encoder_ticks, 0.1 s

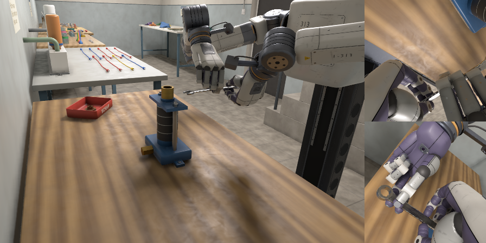R joints 68 28 -56 95 83 -79 -18, 545 -28 922, 0 0 -100, 23 97 0, 4, tips 17 32 107, 19 59 108, 7 43 74, -10 41 66, -22 39 59. L joints 97 39 -104 99 135 -53 120, 490 -14 935, -24 -96 -13, 2 -14 99, 0, tips 14 -39 123, 22 -52 125, 6 -53 125, -10 -43 56, -22 -42 50. Torso joints 594. Base. Camera 1021 542 1136, -51 -77 -38, -84 55 3
2827,2367,1416,3130,2996,1148,1846,4,17,32,107,19,59,108,7,43,74,-10,41,66,-22,39,59,3147,2488,867,3175,3579,1446,3411,0,14,-39,123,22,-52,125,6,-53,125,-10,-43,56,-22,-42,50,594,0,0,2048

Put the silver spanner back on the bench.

2827,2367,1415,3131,2996,1148,1846,4,17,31,106,19,58,107,7,43,74,-10,40,66,-21,39,59,3148,2489,867,3176,3578,1446,3411,0,16,-65,111,19,-34,116,5,-41,118,-11,-43,56,-22,-42,50,594,0,0,2048
